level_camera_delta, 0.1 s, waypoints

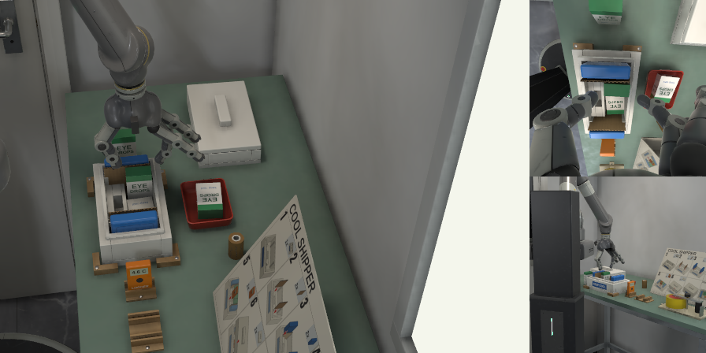R -209 1252 1362, 2 100 1, 98 -2 18, 67, tips 0 -46 176, 30 124 157, 0 44 178, -30 124 157. Base. Camera 1394, 3 69 72, 100 -4 0

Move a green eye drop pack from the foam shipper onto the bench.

R501514500499499499501t500499500i500500500m500500500r500499501 B500500500
